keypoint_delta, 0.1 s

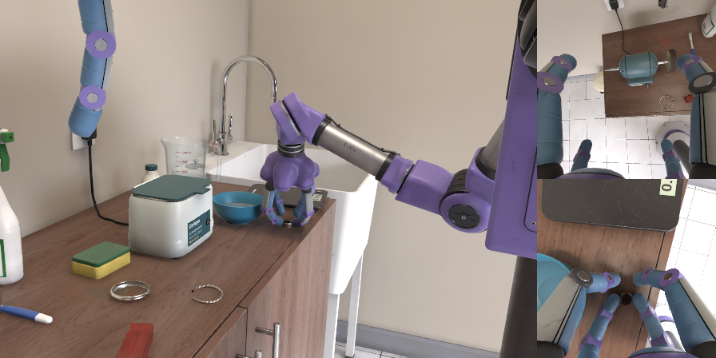R 67 418 1253, 3 94 34, 64 24 -73, 34, tips 0 -27 179, 28 0 179, 2 27 178, -28 -1 178. L -231 17 393, -52 85 5, -26 -21 94, 195, tips 0 110 179, 110 0 179, 0 -110 179, -110 0 179. Camera 442, 1 26 97, 100 -5 0

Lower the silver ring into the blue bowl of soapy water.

R500504498508502493495497508t500503499i494500499m499496500r505501500 L500500500
